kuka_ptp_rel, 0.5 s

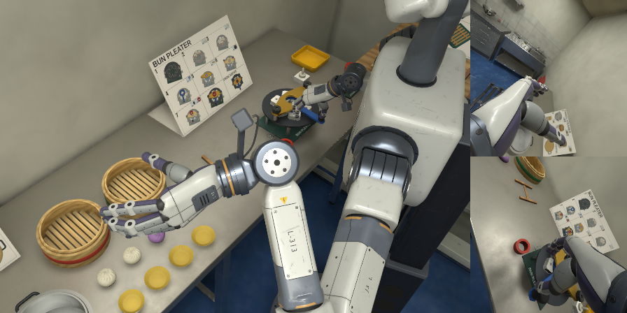R joints -45 18 28 134 37 -57 -26, 282 -378 148, 6 -19 -98, 97 26 1, 69, tips 15 5 124, 24 89 126, 6 89 125, -10 40 66, -21 39 60. L joints -1 74 45 140 36 -96 135, 438 474 666, 97 -4 -22, -3 -100 4, 96, tips 15 12 123, 21 -106 124, 4 -106 125, -13 -107 122, -28 -104 102. Torso joints 888. Base. Camera 158 839 1220, 20 -64 -74, -94 -35 4

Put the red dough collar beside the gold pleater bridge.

R: PTP_REL {A1 7.01, A2 -4.50, A3 -19.80, A4 -9.82, A5 -30.21, A6 12.37, A7 1.13}
R: GRIP(69.9)
L: PTP_REL {A1 -0.03, A2 0.00, A3 -0.05, A4 0.09, A5 -0.06, A6 -0.03, A7 0.08}
